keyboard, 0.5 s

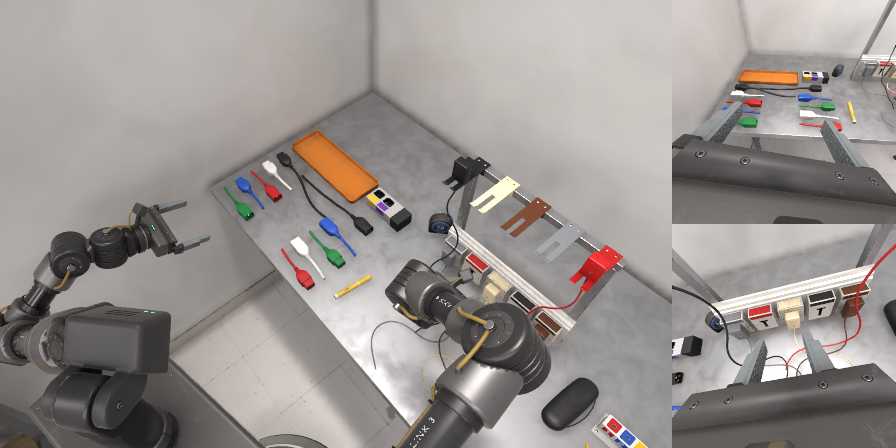R 229 988 510, 60 65 47, 62 -1 -78, 50. L -432 923 700, 70 38 61, 58 19 -79, 110. Camera 1191, -6 81 59, 100 7 0

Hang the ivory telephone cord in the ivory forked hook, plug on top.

R> d62 f81 w29
